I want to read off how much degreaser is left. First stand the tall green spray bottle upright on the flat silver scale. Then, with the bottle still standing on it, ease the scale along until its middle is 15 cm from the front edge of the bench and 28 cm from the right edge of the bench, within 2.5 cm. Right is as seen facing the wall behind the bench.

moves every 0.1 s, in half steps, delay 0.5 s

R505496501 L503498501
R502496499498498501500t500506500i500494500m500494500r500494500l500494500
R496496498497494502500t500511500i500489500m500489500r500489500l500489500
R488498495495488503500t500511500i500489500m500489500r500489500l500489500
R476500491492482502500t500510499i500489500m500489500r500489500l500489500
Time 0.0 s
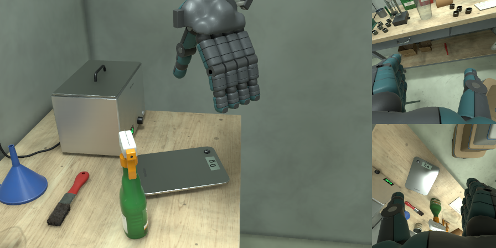C528 R511572434501600500560499420156t500404681i543593684m514593684r486593684l457593684e573511489 L606611231421561506520516597157t500597680i543407683m514407683r486407683l457407683e726576276

R466500485489476501500t500509499i500489500m500489500r500489500l500489500
R460500482488470502500t500509499i500489499m500489499r500489499l500489499
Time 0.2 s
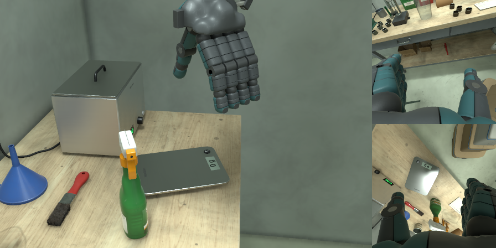C528 R510572434500600499560499420156t500405681i543592684m514592684r486592684l457592684e573511489 L606611231421561506520516597157t500597680i543407683m514407683r486407683l457407683e726576276

R457502481487468505500t500510499i500490499m500490499r500490499l500490499
R457502481485468506500t500510500i500489500m500489500r500489500l500489500
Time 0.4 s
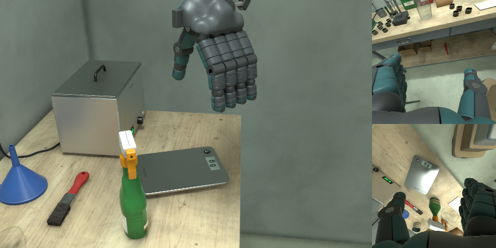C528 R509572433500600497564498423145t500413681i543583684m514583684r486583684l457583684e573512488 L606611231421561506520516597157t500597680i543407683m514407683r486407683l457407683e726576276

R457500481486468508500t500511500i500488500m500488500r500488500l500488500
R457500481486468508500t500511500i500488500m500488500r500488500l500488500
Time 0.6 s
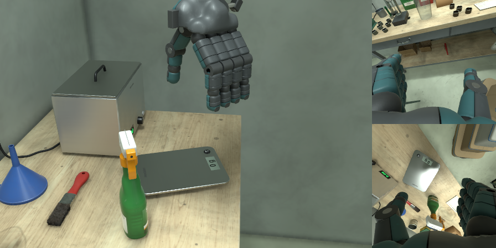C528 R505572432500600493570495429133t500418681i543577684m514577684r486577684l457577684e571517485 L606611231421561506520516597157t500597680i543407683m514407683r486407683l457407683e726576276

R457500481486470508500t500511500i500495500m500495500r500495500l500495500
R459502480486470508500t500511500i500495500m500495500r500495500l500495500
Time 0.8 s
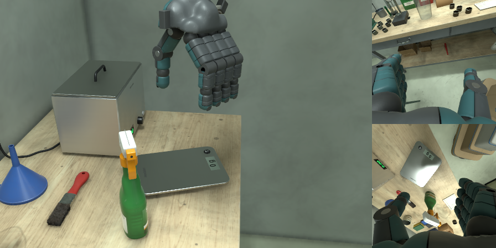C528 R499573429500599488579492439121t500423681i543570683m514570683r486570683l457570683e568521482 L606611231421561506520516597157t500597680i543407683m514407683r486407683l457407683e726576276

R459502480487468510500t500501500i500498500m500498500r500498500l500498500
R459500480485468511500t500507500i500494500m500494500r500494500l500494500
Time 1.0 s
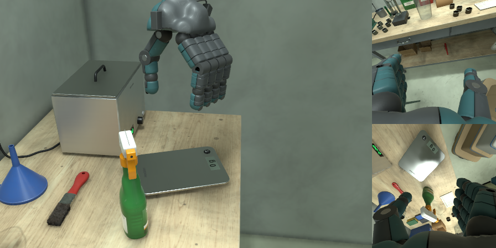C528 R494573427500598482586491450109t500429681i543563684m514563684r486563684l457563684e566525478 L606611231421561506520516597157t500597680i543407683m514407683r486407683l457407683e726576276

R461500481485470511500t500504500i500498500m500498500r500498500l500498500
R463502480485470511500
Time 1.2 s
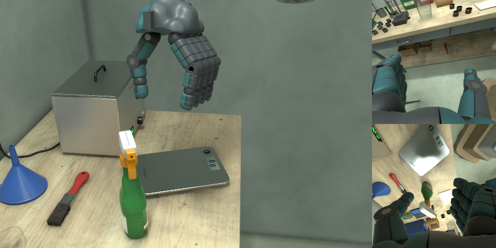C528 R489574425501597477591490461097t500435681i543557684m514557684r486557684l457557684e563527473 L606611231421561506520516597157t500597680i543407683m514407683r486407683l457407683e726576276

R467502479488472511500t500505500i500498500m500498500r500498500l500498500
R472502484490476510500t500511499i500495500m500495500r500495500l500495500
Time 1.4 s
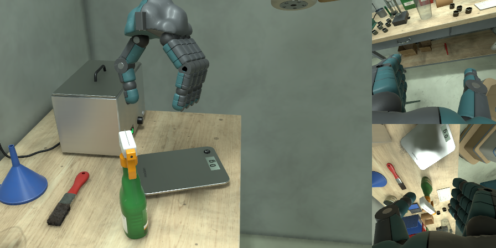C528 R484574423501596472596491473092t500439681i543556684m514556684r486556684l457556684e560529468 L606611231421561506520516597157t500597680i543407683m514407683r486407683l457407683e726576276

R481500488492482509500t500501500i500501500m500501500r500501500l500501500
R491498492495490507500i500502500m500502500r500502500l500502500
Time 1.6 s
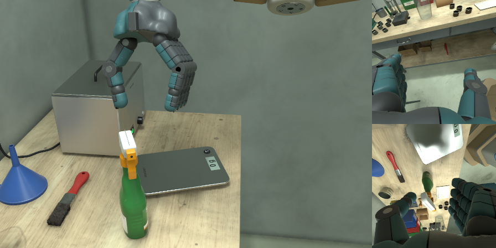C528 R479575420502594466599492485087t500441681i543553684m514553684r486553684l457553684e557530463 L606611231421561506520516597157t500597680i543407683m514407683r486407683l457407683e726576276

R498496497499496505500 L504496500
hold
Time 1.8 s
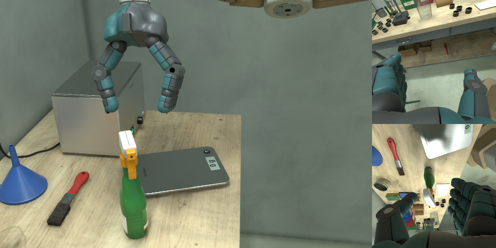C528 R475576418503592461600495497085t500442681i543553684m514553684r486553684l457553684e554529457 L606611231421561506520516597157t500597680i543407683m514407683r486407683l457407683e727576276

hold
R506496499
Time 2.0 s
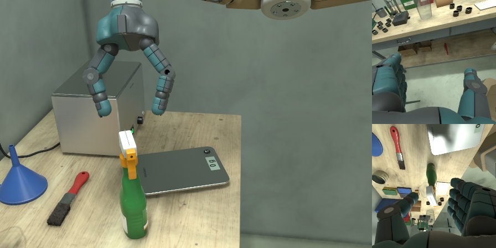C528 R472576416504591458600498504078t500447680i543551684m514551684r486551684l457551684e552528453 L606611231421561506520516597157t500597680i543407683m514407683r486407683l457407683e727576276

hold
R504496500500500500500
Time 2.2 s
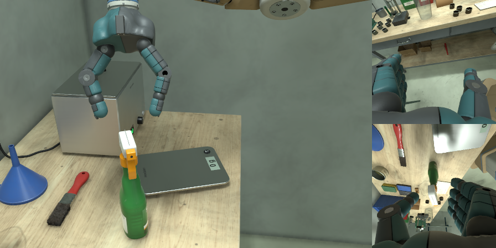C528 R471576416503590458600500507083t500445681i543553684m514553684r486553684l457553684e552528453 L606611231421561506520516597157t500597680i543407683m514407683r486407683l457407683e727576276

hold
R505498497t500503500i500497500m500497500r500497500l500497500
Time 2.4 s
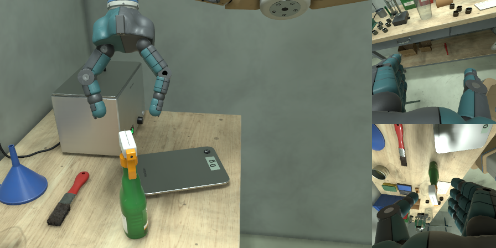C528 R471576416503591458600500506084t500444681i543553684m514553684r486553684l457553684e552528453 L607611231421561506520516597157t500597680i543407683m514407683r486407683l457407683e727576276

R507504489t500508500i500491500m500491500r500491500l500491500
R509512479t500511500i500488500m500488500r500488500l500488500
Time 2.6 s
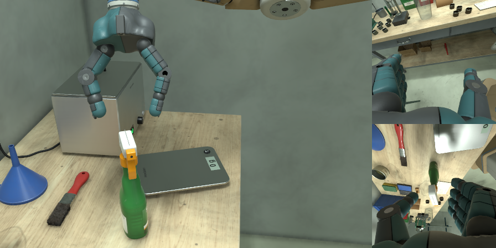C528 R471576416502591458600500506084t500444681i543553684m514553684r486553684l457553684e552528453 L606611231421561506520516597157t500597680i543407683m514407683r486407683l457407683e727576276

R507522468t500512500i500488500m500488500r500488500l500488500
R505528460t500512500i500488500m500488500r500488500l500488500
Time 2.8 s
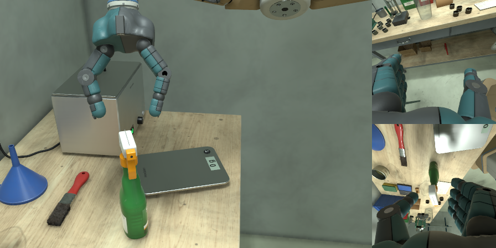C528 R471576416503591458600500506084t500444681i543553684m514553684r486553684l457553684e552528452 L606611231421561506520516597157t500597680i543407683m514407683r486407683l457407683e727576276

R506530458t500512500i500488500m500488500r500488500l500488500
R508526461t500512500i500488500m500488500r500488500l500488500
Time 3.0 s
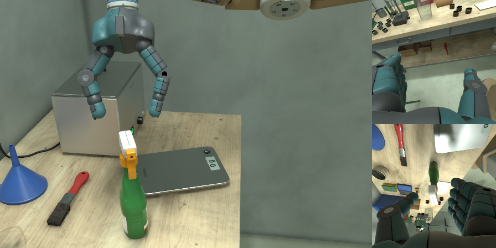C528 R471577415503591458600500506079t500446681i543551684m514551684r486551684l457551684e552528452 L606611231421561506520516597157t500597680i543407683m514407683r486407683l457407683e727576276

R508520470t500513500i500487500m500487500r500487500l500487500
R506512478t500513500i500488500m500488500r500488500l500488500
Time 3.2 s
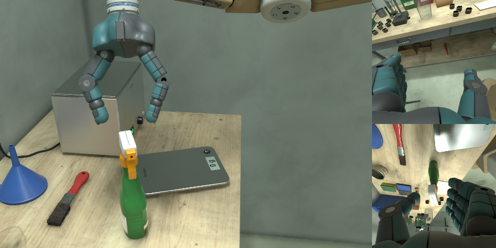C528 R472580412503591458600500506065t500452681i543543684m514543684r486543684l457543684e552530451 L606611231421561506520516597157t500597680i543407683m514407683r486407683l457407683e727576276

R506504490t500513500i500487500m500487500r500487500l500501500
Rt500513500i500493500m500493500r500493500l500504500
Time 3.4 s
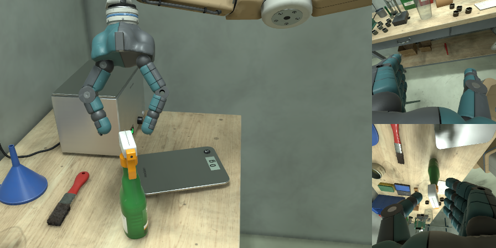C528 R472583407503591458600500506052t500458681i543536684m514536684r486536684l457536684e552533448 L606611231421561506520516597157t500597680i543407683m514407683r486407683l457407683e727576276

Rt500499500i500494500m500494500r500494500
Rt500502499i500498499m500498499r500498499l500499499
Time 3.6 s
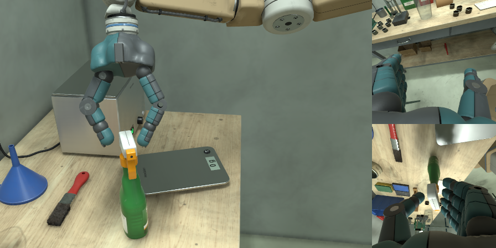C528 R472586403503591458600500506038t500464681i543528684m514528684r486528684l457528684e552535447 L606611231421561506520516597157t500597680i543407683m514407683r486407683l457407683e727576276

Rt500509496i500495498m500495498r500495498l500495498
Rt500517494i500493498m500493498r500493498l500493498
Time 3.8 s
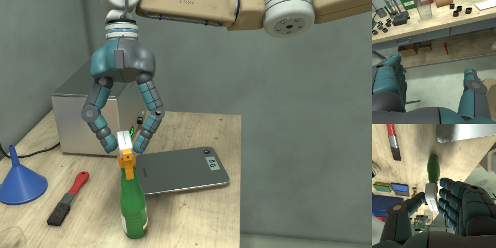C528 R472587402503591458600500506025t500471681i543522684m514522684r486522684l457522684e552535446 L606611231421561506520516597157t500597680i543407683m514407683r486407683l457407683e727576276

Rt500521492i500491497m500492497r500492497l500492497
Rm500492497r500492497
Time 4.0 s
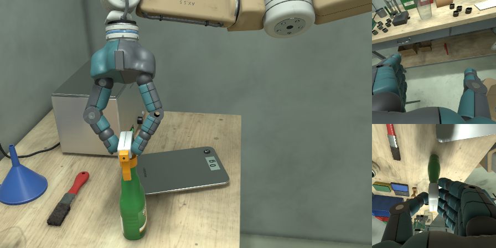C528 R472587402503591458600500506021t500474681i543521684m514521684r486521684l457521684e552535446 L606611231421561506520516597157t500597680i543407683m514407683r486407683l457407683e727576276

R507494500l500492497
R509490500
